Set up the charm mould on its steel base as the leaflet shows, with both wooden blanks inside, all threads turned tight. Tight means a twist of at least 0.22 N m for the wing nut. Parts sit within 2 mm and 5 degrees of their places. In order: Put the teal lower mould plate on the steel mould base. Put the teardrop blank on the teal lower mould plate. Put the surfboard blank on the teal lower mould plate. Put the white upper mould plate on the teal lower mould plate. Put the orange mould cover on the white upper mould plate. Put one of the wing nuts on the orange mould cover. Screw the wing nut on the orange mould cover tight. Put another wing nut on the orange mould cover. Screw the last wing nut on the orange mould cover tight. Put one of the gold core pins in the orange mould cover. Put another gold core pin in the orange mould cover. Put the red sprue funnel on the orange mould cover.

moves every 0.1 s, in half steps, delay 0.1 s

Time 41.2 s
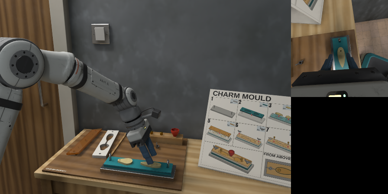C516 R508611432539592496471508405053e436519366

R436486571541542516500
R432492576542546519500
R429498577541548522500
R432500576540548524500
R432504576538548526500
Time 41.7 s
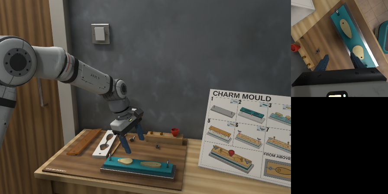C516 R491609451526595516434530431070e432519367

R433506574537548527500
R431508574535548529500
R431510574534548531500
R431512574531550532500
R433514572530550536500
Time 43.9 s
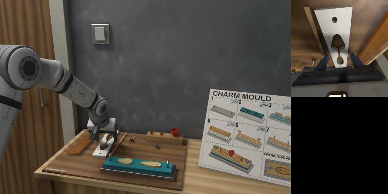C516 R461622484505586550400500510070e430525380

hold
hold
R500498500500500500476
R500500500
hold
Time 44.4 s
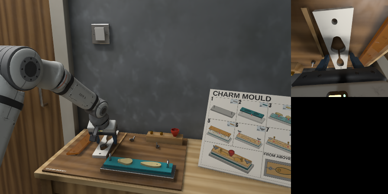C516 R461623484505586550400500510058e430525380

hold
hold
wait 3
R500488500
R501476498500504500500
R510464489500516500500
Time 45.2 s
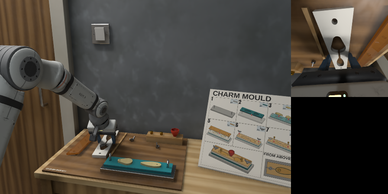C516 R461621484505586550401500510055e429524379

R522462478500530500500
R532466467500542500500
R539470460500552500500
R543474455500558500500
R543476453500562500500
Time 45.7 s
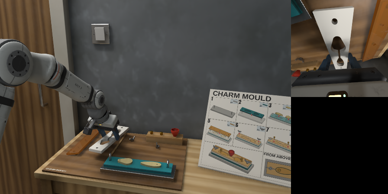C516 R469613475523586545411500546055e427520372

R545478450500564500500
R545480448499564497500
R546482446499566497500
R545484448500566500500
R543484447500566500500
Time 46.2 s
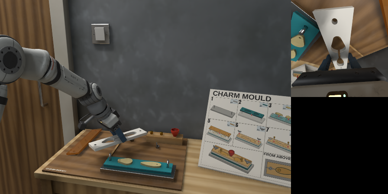C516 R480609463543586526449500586055e425518369

R544486445498566499500
R542486445498566499500
R540490446498564499500
R536490451500558500500
R529494457500552500500
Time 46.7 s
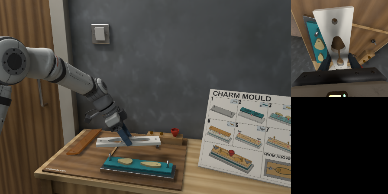C516 R490606450550587499501500600055e428520371

R522500467500538500500
R514504477498526499500
hold
R503500497
hold
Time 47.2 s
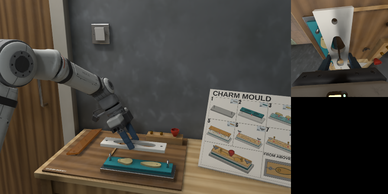C516 R494606445549586489521501598055e430521373

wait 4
R506498481
R514498460501500498500
R521498439
R523498434
R517508451
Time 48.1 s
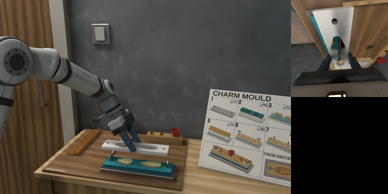C516 R497606436550586489521500598055e429518366

R507518473
R501518492500500500500
R501510496
R503502499
hold
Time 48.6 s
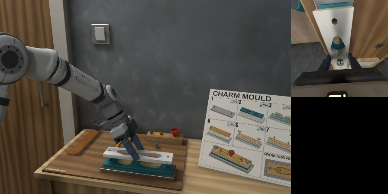C516 R499609431550586490521500598055e430517364

R501500503
hold
R497500501
hold
R496500499
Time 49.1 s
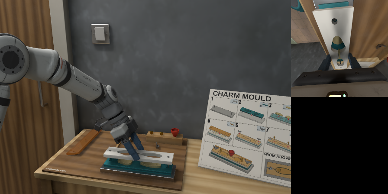C516 R499609431550586489521500598055e430517365

R499500497
hold
R500502500
hold
hold
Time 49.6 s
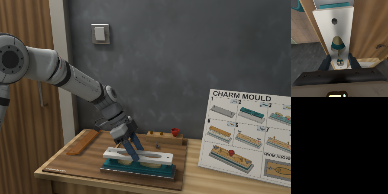C516 R499610431550586490521500598055e430517365

R500498500
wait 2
R500500500
R500504500
R500508500
R498512499
R498510499
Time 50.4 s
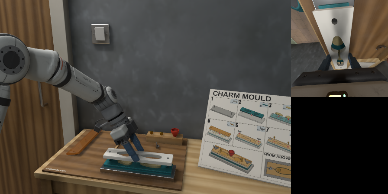C516 R499611431550586489521500598055e430518365

R503504499
R502500501
R501500503
R497502501
R499502497
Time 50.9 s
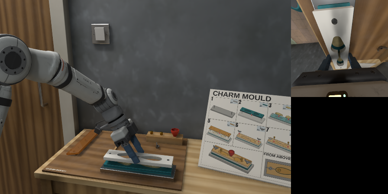C516 R499612431550586489521500598055e430518366

hold
R502500501
R501500503
R499500502
R498504499
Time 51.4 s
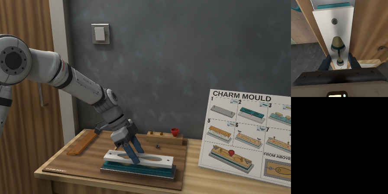C516 R499613431550586489521500598055e430518366

R498506499
R500508500
R500508500
R500510500
R498510499
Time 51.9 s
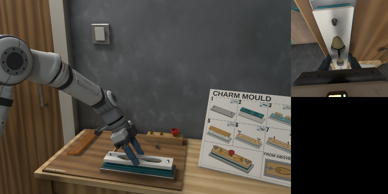C516 R499615431550586489521500598055e431518367

R500510500
R500508500
R500506500
hold
hold
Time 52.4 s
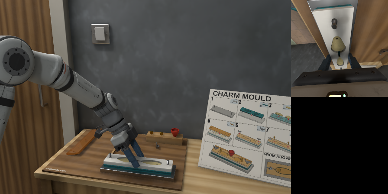C516 R499616431550586489521500598055e431519367

R500500500
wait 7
R500500500500500500511
hold
hold
hold
R500496500
